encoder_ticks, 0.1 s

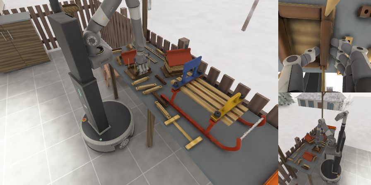R joints 31 35 3 137 -25 10 93, 369 -169 53, 0 -2 -100, -20 -98 2, 27, tips 0 -26 175, 30 25 178, 0 25 178, -30 25 178. Torso joints 791. Base. Camera -408 -986 867, 49 53 -69, 72 -69 -2
2401,2442,2087,3607,1764,2156,3111,27,0,-26,175,30,25,178,0,25,178,-30,25,178,791,0,0,2048

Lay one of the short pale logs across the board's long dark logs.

2402,2441,2087,3608,1764,2157,3111,30,0,-28,176,30,26,178,0,26,178,-30,25,178,791,0,0,2048
